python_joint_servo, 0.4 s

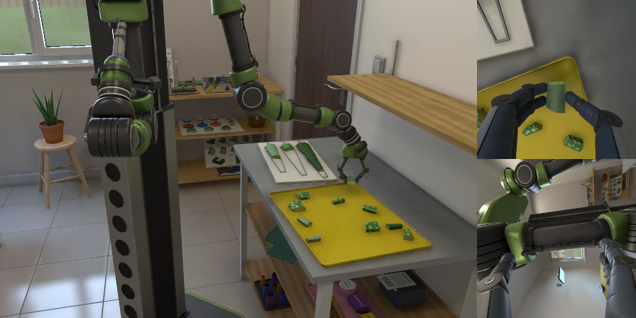R joints 54 -16 127 -2 111 1, 118 -263 1373, -57 81 14, -12 9 -99, 126, tips 0 -75 146, 12 74 147, -12 74 147. L joints 39 7 71 19 -41 150, 464 500 852, -1 0 -100, 95 32 -1, 25, tips 0 21 145, 12 -21 146, -12 -21 146. Torso joints 812. Base. Camera 784 -940 1530, -45 80 -39, 87 49 0
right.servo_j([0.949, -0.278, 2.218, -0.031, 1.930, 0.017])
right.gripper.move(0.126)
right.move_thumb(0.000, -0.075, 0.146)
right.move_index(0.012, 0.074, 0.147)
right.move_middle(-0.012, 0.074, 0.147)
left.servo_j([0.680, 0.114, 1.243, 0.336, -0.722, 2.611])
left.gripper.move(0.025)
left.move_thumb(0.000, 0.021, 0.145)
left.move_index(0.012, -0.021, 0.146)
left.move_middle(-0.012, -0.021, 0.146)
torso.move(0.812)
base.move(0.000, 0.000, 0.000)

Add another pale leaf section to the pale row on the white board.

right.servo_j([0.947, -0.277, 2.217, -0.033, 1.930, 0.015])
left.servo_j([0.940, 0.086, 1.332, 0.698, -1.272, 1.699])
left.gripper.move(0.010)
left.move_thumb(0.000, 0.017, 0.144)
left.move_index(0.012, -0.019, 0.146)
left.move_middle(-0.012, -0.019, 0.146)
